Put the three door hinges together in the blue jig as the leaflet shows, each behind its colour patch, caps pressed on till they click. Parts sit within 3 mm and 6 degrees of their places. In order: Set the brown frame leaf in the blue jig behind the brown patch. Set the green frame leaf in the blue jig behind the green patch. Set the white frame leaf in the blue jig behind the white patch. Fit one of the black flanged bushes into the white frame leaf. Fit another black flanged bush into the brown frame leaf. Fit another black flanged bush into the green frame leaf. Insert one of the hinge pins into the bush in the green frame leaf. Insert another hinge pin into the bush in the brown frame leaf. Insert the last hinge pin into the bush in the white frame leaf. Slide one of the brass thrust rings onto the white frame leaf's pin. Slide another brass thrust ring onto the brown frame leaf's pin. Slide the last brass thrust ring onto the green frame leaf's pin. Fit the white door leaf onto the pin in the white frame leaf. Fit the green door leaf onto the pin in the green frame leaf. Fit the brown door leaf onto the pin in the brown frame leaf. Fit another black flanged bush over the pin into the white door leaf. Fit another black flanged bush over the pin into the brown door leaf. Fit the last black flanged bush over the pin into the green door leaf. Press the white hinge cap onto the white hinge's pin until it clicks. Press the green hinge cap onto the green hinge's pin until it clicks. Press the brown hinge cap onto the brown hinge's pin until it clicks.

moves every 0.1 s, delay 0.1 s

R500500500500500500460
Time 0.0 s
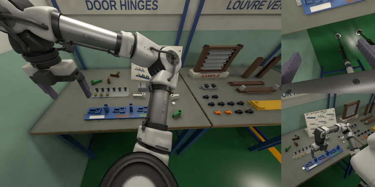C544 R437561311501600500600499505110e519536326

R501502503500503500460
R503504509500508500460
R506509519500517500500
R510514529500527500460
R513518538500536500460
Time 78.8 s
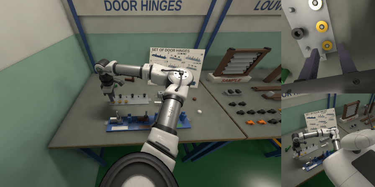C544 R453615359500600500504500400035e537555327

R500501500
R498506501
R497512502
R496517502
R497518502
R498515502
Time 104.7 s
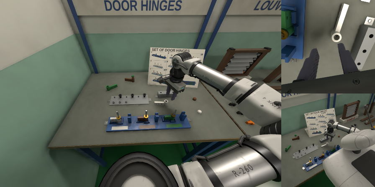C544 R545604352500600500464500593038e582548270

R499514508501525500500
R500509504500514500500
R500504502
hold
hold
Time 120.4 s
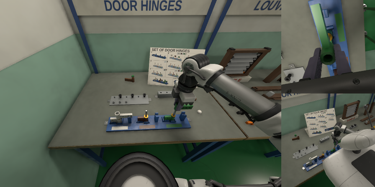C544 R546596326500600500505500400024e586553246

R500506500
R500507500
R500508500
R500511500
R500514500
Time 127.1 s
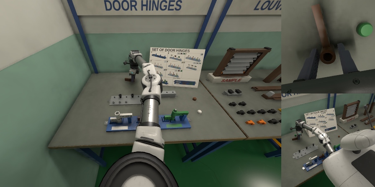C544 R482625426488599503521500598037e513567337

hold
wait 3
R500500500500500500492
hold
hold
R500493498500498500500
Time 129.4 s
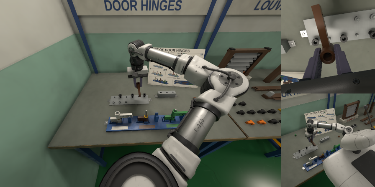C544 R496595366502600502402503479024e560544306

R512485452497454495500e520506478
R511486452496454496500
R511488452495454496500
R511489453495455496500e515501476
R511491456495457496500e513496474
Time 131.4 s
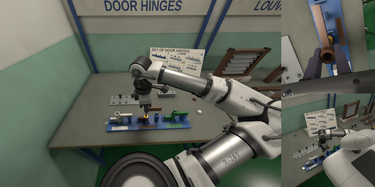C544 R507597324512599500503500400024e579550281

R500507500
R500508500
R500511500
R501514500
R501516500
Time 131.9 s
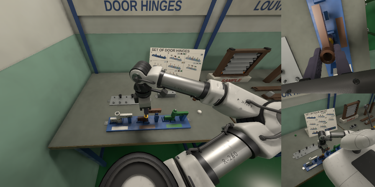C544 R507602324512599500503500400024e579552281

R500517500
R500514499
R500510500
R500507500
R500505500
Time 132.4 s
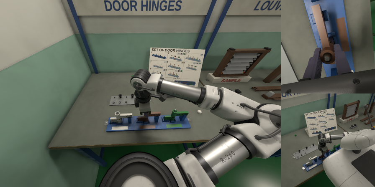C544 R507609324512599500504500400024e580555282

hold
R500501499
hold
hold
hold
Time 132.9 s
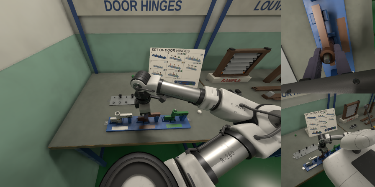C544 R507610324512599501504500400024e580556282

R500500500499500499513
hold
hold
hold
hold
hold
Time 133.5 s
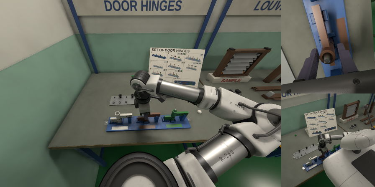C544 R507610324513599500504499400037e580555282

R500498500
R500492500
R500483500
R497474503500500501500
R493469508
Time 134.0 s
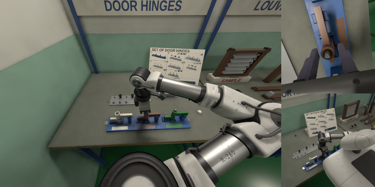C544 R507605324513599500504499400037e579554282

R482474520500500501500
R471483532500500502500
R463494540500500503500
R460503544500500504500
R460510545501500504500
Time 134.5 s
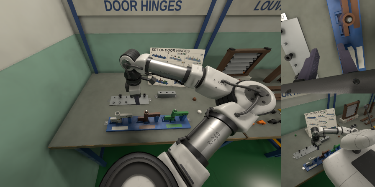C544 R496596336510600499504499400037e570547296

R460514545501500503500
R460517544501500503500
R461519543501500504500
R464522541501499504500
R468524537501499503500
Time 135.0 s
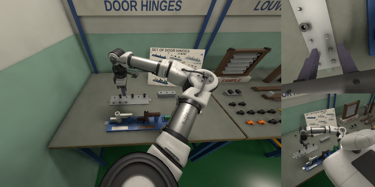C544 R472604362503600499504499400037e551551317

R477521526501500502500
R487516515
R495509507
hold
hold
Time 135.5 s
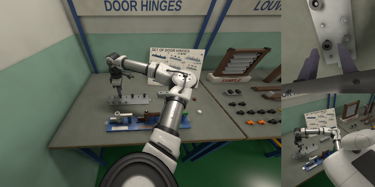C544 R464612372501600500504500400037e541557326

hold
R498506501
R497512501500500501500
R496517502
R496518502
R497515501
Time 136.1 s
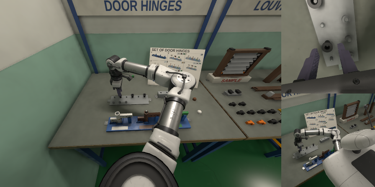C544 R463617373500600500504500400037e541559327

R499511501
R500505501
hold
hold
R500500500500500500483
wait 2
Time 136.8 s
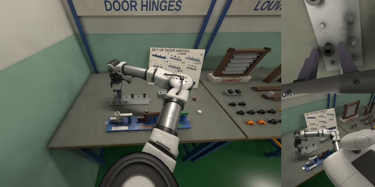C544 R462622373500600500504500400037e540562327

hold
hold
hold
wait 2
R500494499
R500489499
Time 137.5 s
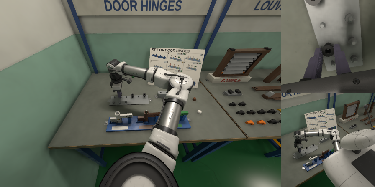C544 R462622373500600500504500400023e540562327

R500484499
R501482497
R502477489
R503472479
R504468467
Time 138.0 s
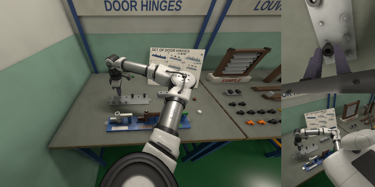C544 R462613371500600500504500400023e541557326

R505466458
R506467452500500500500
R507470449
R507473448
R507476448
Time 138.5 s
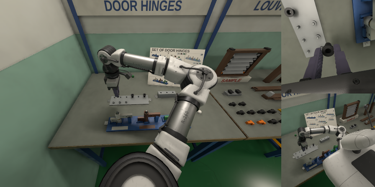C544 R465595349500600501504501400023e550547317

R507480449
R506485453
R504493466
R502500480
R501502491
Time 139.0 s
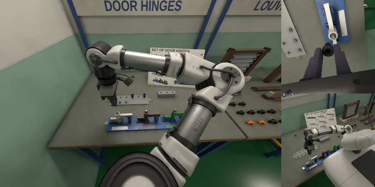C544 R468586324500600501504501400023e557540307

hold
hold
hold
R500508501
R500516502
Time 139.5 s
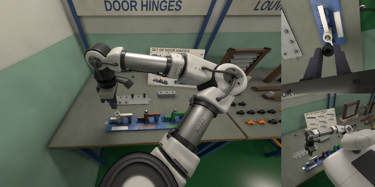C544 R469587322500600501504501400023e557540307

R499517502
R499514501
R500511500
R500508500
R500507500
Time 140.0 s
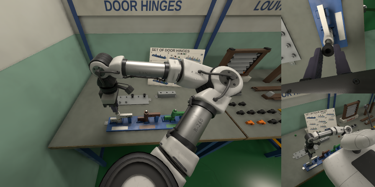C544 R469595322500600500504500400023e558543308

R500507500
R500510500
R500512500
R499513500
R499512500
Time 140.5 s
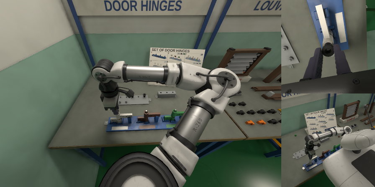C544 R469600322500600500504500400023e558545309

R500509500
R500506500
R500503500
hold
R500500500
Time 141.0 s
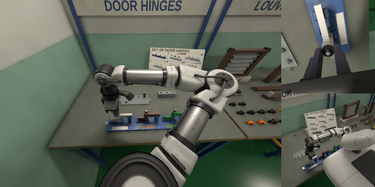C544 R468604322500600500504500400023e558547310

hold
R500500500500500500513
hold
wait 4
R500499500
R500493501
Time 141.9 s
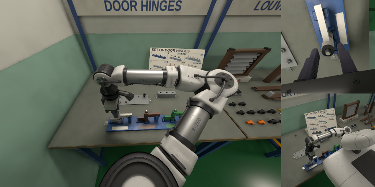C544 R468603322500600500504500400036e558547310

R501487503
R505484513
R510484526
R514490541
R517497550
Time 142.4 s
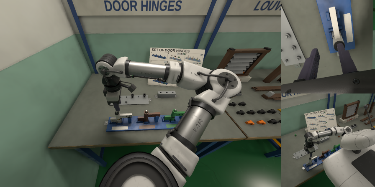C544 R471596330500600500504500400036e559546308

R519504553
R519509554
R518514554
R517518552
R516524547
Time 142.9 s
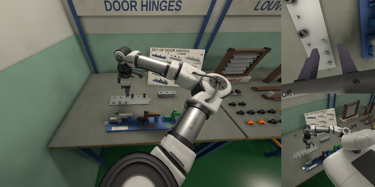C544 R481601359499600500504500400036e558552312

R513527539501499500500
R508524525
R503519512
R501511504
hold
